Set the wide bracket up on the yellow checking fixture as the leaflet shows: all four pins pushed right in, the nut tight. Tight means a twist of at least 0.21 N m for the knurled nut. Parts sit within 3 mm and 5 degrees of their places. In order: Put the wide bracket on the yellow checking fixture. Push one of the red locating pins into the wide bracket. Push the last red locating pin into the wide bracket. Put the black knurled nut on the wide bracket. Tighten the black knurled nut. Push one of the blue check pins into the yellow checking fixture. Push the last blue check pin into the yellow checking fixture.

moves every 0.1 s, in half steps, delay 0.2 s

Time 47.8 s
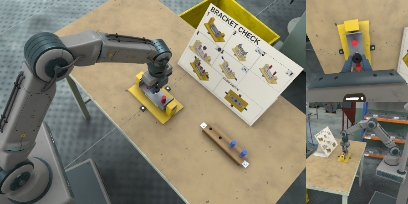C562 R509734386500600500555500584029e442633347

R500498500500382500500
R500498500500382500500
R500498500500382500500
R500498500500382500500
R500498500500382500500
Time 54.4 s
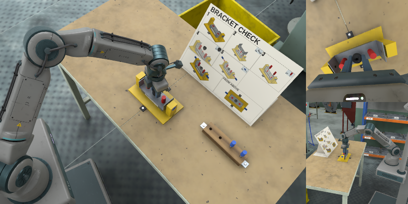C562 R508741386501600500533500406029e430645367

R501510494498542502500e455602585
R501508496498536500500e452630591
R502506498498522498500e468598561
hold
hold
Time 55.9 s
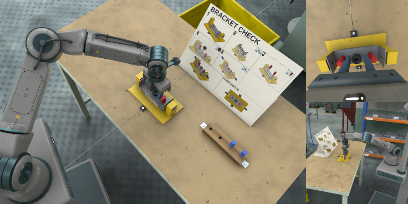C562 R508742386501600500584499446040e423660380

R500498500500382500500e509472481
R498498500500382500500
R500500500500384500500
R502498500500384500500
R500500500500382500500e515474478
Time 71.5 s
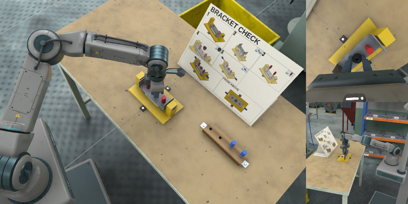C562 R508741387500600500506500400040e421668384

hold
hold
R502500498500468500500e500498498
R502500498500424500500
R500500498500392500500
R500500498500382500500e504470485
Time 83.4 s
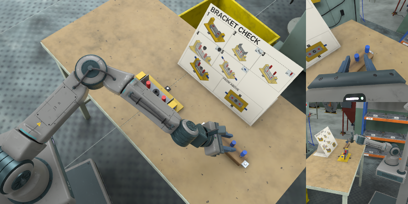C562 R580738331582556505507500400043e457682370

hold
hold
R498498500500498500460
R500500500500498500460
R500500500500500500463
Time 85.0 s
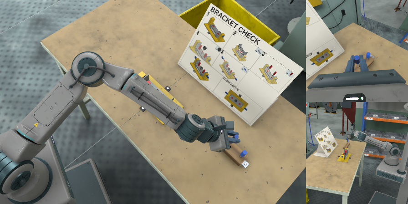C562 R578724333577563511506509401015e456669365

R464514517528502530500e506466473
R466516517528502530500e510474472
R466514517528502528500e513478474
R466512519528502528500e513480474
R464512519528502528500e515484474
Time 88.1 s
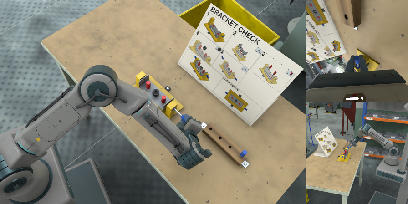C562 R535740359505558581448571452015e467657345

R474500528e479490521
R475500526e480490515
R479500521e482490515
R486500512
hold
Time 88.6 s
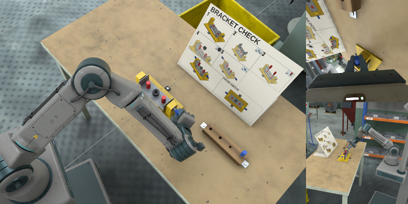C562 R530740365505558581448571452015e462654349

hold
R496500503500498500521
hold
hold
hold
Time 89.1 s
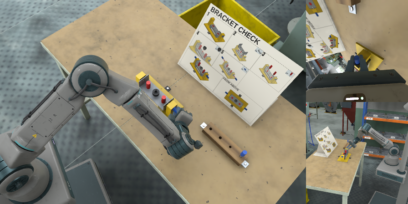C562 R529740366505559581448571452032e461654350

hold
hold
hold
R498490488
R498478474
R499450464
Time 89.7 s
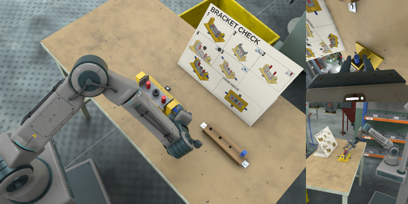C562 R528739366505559581449571452036e461654350

R501428462498500500506e483458478
R511414460493500493500e474454483
R523420461486498484500e470460490
R536446465479496477500
R542474466474496473500
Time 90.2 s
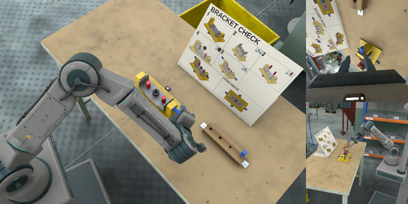C562 R530723356508562578452571448042e457644345

R544494468474498471500
R544502468474498471500
R544504468474498471500e497510519
R546504467474498469500e497514521
R544504468474498469500
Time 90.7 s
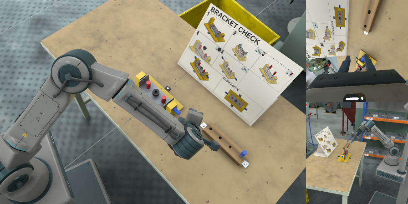C562 R542720347524575561473566430042e455644347

R544502468472496472500
R546502467472498472500
R546502467474498471500
R544502470474498471500e499518520
R544500468474498469500e499520522
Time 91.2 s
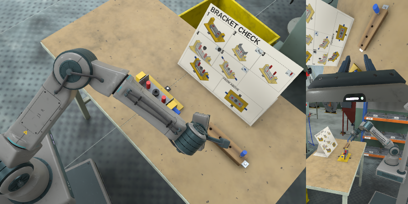C562 R553721339541579546488554417042e454647351

R544500468472498470500
R544500468472498472500
R546498467474498471500
R546500467474498471500
R544498468474498469500e506530517
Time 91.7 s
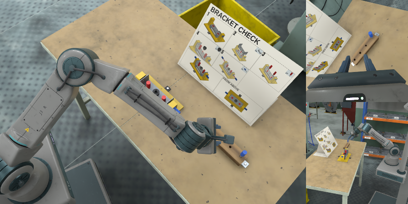C562 R564720331559575529502534406042e455652355

R544500470474496469500e509538521
R546504469474496469500
R548512467474498471500
R545532472476500475500
R540550480481500480500e526574517
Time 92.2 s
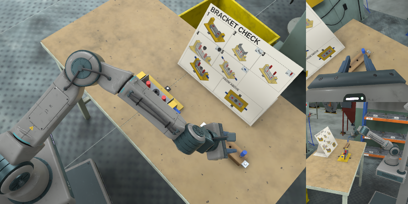C562 R577722323578561513511508401042e458661359

R527552490488498487500
R516538496
R504516499500500498500
R500506500
hold
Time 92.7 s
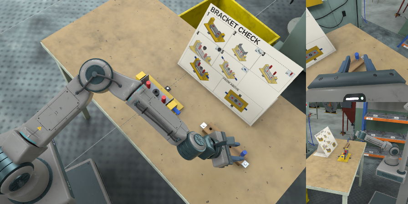C562 R582731321582556510512500401042e462673361

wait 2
R508512503
R517522504
R527532504
R533530504
R531526504e521530489
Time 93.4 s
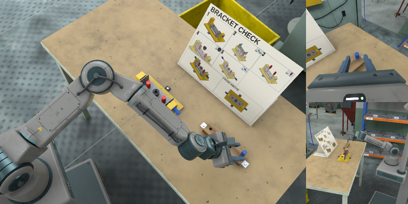C562 R584734321582556510512500401042e464676360

R525518503e515524492
R512510502
hold
R500500500
R500500500500500500460
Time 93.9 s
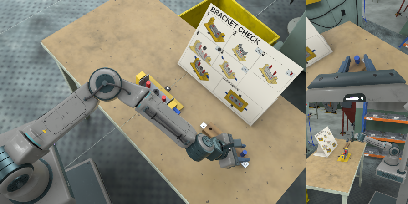C562 R590739322582556510512500401042e468680358

R500500500500500500460
R500500500500500500476
hold
hold
hold
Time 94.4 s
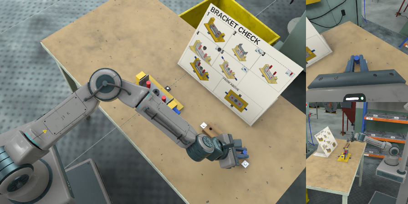C562 R590739322582556510512500401015e468680358

R500482500
R500464500
R498438500e490462497
R494422503e484454498
R482408515494496499500e469444508
R466406529486490500500e454444520
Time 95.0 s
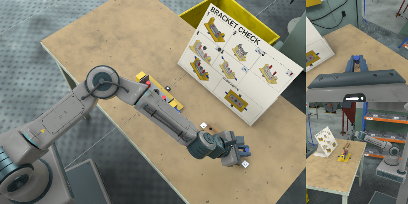C562 R589728323582556510512500401015e466673358

R446426550476484499500
R430456564470482500500
R423486571467478498500e418488564
R419502572465478499500e416502564
R421510571465478499500e416514562
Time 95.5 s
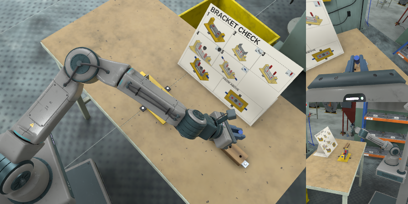C562 R575713335581557509525480405015e450663368

R419510572465478499500e411516559
R419512572465478499500e410518553
R421512571466478501500e410518547
R421510571466478501500e407518541
R421510571465478499500e406522537
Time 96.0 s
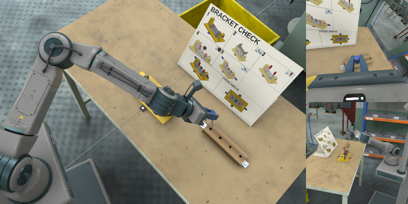C562 R553716355580559507543451424015e427667382

R421510571465478499500e403524531
R421510571465478499500e405524525
R421510571465478499500e402524520
R421510569465478499500e405522513
R421510571465478499500e406526509
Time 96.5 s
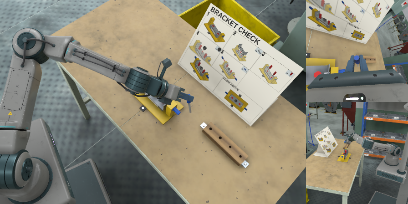C562 R535718371580560505553433449015e403673389

R421508571466478501500e410528504
R421508571466478501500e409530500
R421508571467478498500e415532496
R421508571467478498500e416538493
R421510571465478499500e424548492
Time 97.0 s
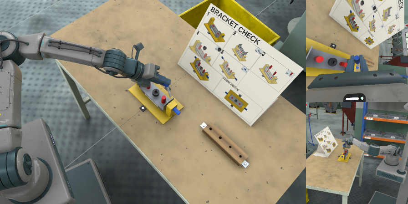C562 R515720389580560503559422482015e380680390

R421510571465478499500e430548489
R423510571465478499500e436544487
R423512571467478498500e439544484
R425516569465478499500e445544483
R426524565465478499500e453546484
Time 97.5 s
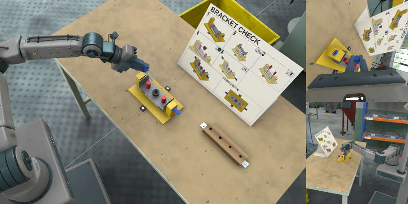C562 R495722407581559500558421517015e362691387

R432536560468480500500e457548484
R449556543474482500500e470550488
R467568527480486501500
R489560510488492500500
R500544498
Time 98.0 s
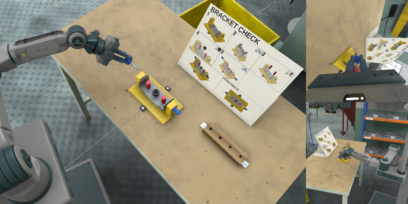C562 R480735420581558498552429547015e353703383

R503522495
hold
hold
R507502493
R514502486
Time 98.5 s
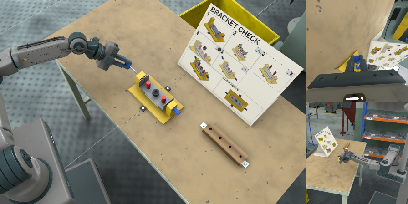C562 R480739420581558498552429548015e353706383

R516502482
R514500484
R516500482
R521500477
R526498472e515488508
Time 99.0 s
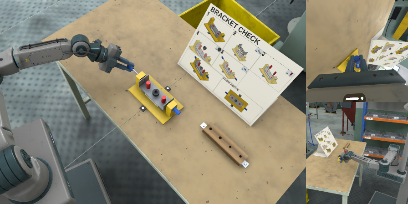C562 R484740415581558498552429548015e354704384

R526498470e515488508
R524500472e513490506
R519500477
R512500486
hold
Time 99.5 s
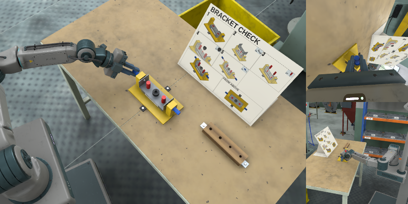C562 R489740410581558498552429548015e357701386

hold
R505500493500502500521
hold
hold
hold
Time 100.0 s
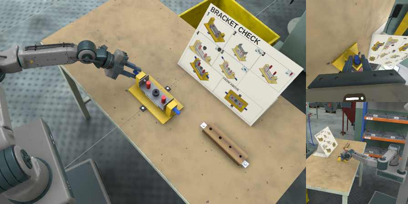C562 R490740409581558498552429547036e358701386

R500500500
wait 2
R490492499
R478480499
R464458501
R456440502
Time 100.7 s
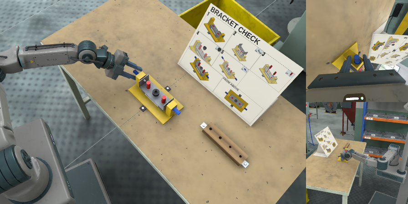C562 R489739409581558498552429547036e356700385

R456420502
R458410500e469468480
R464412499e473470481
R468424500500500500500e480474485
R478444501e488476489
